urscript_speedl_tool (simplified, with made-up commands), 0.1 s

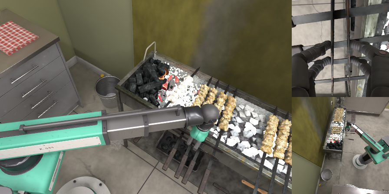R 253 887 410, 0 100 0, 58 0 81, 32, tips 19 -23 146, 18 24 146, -18 27 146, -18 -27 145. Camera 1785, 2 80 60, 100 -2 0

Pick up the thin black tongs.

speedl(in_tool([0.001, 0.000, -0.100, 0.00, 0.00, 0.00]), a=5)
rq_move(220)
set_thumb([0.000, 0.000, 0.000])
set_index([0.000, 0.000, 0.000])
set_middle([0.000, 0.000, 0.000])
set_ring([0.000, 0.000, 0.000])
